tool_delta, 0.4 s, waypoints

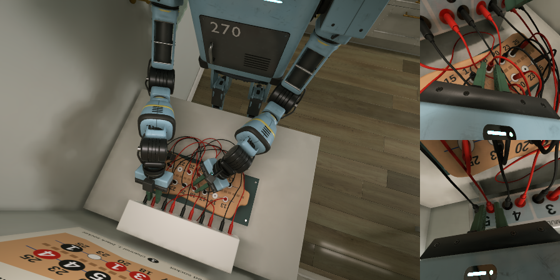R -228 719 41, -19 77 -60, 95 0 -31, 19. L -86 771 83, -71 61 -35, -45 0 89, 18. Base. Camera 836, -4 94 33, 100 5 0

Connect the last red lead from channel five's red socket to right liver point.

R492503455501500501500 L518500458500499500501 B500500500
